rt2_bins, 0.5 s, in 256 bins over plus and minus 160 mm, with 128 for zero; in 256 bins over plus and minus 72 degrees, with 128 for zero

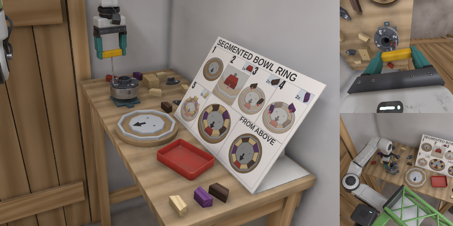R 715 -252 187, 0 0 -100, -47 88 0, 75. Base. Camera -337 -327 527, 87 -11 -48, -11 -99 4

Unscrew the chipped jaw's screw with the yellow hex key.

0 127 128 132 128 128 201 79 128 128 128
